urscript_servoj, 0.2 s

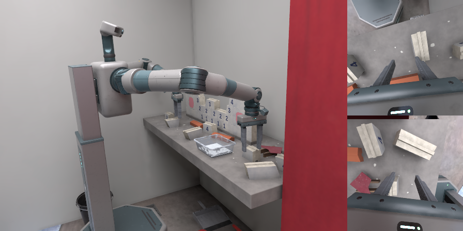R joints 106 74 -124 88 -85 72 113, 538 -613 98, 0 0 -100, -98 20 0, 67. L joints 96 37 -111 113 -92 71 66, 547 170 98, 0 -1 -100, 16 99 -1, 68. Torso joints 723. Base. Camera -307 -1539 592, 42 87 -25, 89 -45 -6
servoj([1.8563, 1.2953, -2.1661, 1.5312, -1.4775, 1.2506, 1.9660]) # right
rq_move(121) # right
servoj([1.6794, 0.6456, -1.9454, 1.9695, -1.6138, 1.2455, 1.1582]) # left
rq_move(119) # left
set_torso([0.723])
set_base([0.000, 0.000, 0.0000])

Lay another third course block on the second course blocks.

servoj([1.8562, 1.2974, -2.1658, 1.5315, -1.4779, 1.2485, 1.9646]) # right
servoj([1.6799, 0.6429, -1.9457, 1.9687, -1.6137, 1.2470, 1.1601]) # left
set_base([0.001, 0.006, 0.0719])
